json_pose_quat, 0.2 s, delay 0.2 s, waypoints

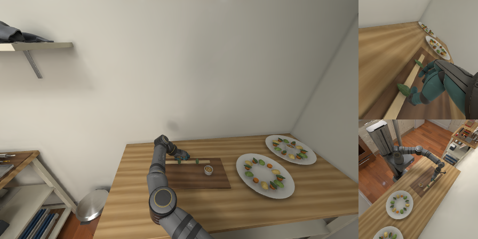R 586 82 43, 14 -5 -99, -12 -99 3, 18, tips 13 18 90, 14 60 92, 5 36 63. Base. Camera 29 152 688, 85 -8 -52, -9 -100 0
{"arm": {"position": [0.586, 0.082, 0.043], "rotation": [0.020, 0.996, -0.056, 0.071], "gripper": 0.018, "thumb": [0.013, 0.018, 0.090], "index": [0.014, 0.060, 0.092], "middle": [0.005, 0.036, 0.063]}, "base": [0.000, 0.000, 0.000]}

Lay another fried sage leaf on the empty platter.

{"arm": {"position": [0.594, 0.097, 0.030], "rotation": [0.016, 0.996, -0.056, 0.071], "thumb": [0.014, 0.018, 0.090], "index": [0.014, 0.061, 0.092], "middle": [0.005, 0.036, 0.062]}}
